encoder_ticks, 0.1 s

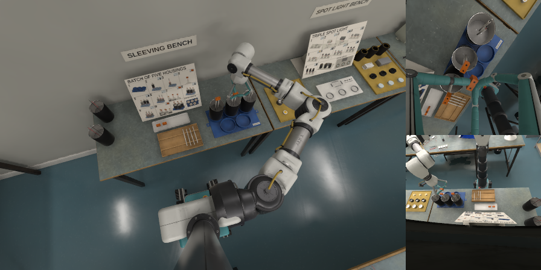R joints 84 56 -83 99 92 -97 -140, 555 -341 236, -13 0 -99, -99 -5 13, 8, tips 0 -12 163, 4 8 164, -5 8 165. Torso joints 439. Base. Camera 36 -23 1158, 35 -8 -93, -24 -97 0
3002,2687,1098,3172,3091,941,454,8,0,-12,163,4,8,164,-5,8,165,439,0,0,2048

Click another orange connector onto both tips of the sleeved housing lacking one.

3000,2696,1102,3044,3072,924,314,0,0,4,154,-9,-5,153,9,-5,152,439,0,0,2048
